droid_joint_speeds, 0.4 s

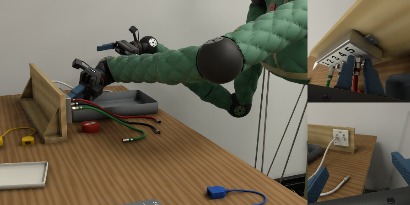R joints 1 16 14 125 57 -49 136, 726 -349 134, 91 41 -7, 41 -87 26, 110. L joints 73 29 -93 95 5 -106 -138, 913 171 79, 70 65 -31, 9 -51 -86, 17. Torso joints 641. Camera 978 1631 452, -21 -94 -25, -98 22 0

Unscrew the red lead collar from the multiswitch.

[0.00, 0.00, 0.00, 0.00, 0.00, 0.00, 0.00, 0.00, 0.01, -0.01, -0.01, -0.01, -0.01, -0.01, -0.04, 0.84, 0.000]
